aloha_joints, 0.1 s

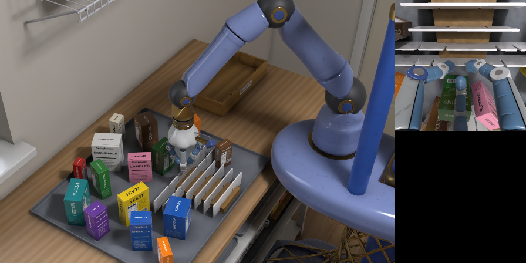R joints -26 34 15 107 -14 42 -11, 415 273 78, -1 -1 -100, 50 87 -2, 21, tips 0 -19 146, 16 9 147, -15 9 146. Torso joints 574. Base. Camera -265 1335 1273, 39 -65 -65, -85 -52 1
[-0.447, 0.601, 0.268, 1.861, -0.237, 0.727, -0.197, 0.15, 0.000, -0.019, 0.146, 0.016, 0.009, 0.147, -0.015, 0.009, 0.146, 0.574, 0.000, 0.000, 0.000]

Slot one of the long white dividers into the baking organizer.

[-0.448, 0.605, 0.266, 1.867, -0.240, 0.711, -0.195, 0.15, 0.000, -0.018, 0.146, 0.016, 0.009, 0.146, -0.016, 0.010, 0.146, 0.574, 0.000, 0.000, 0.000]
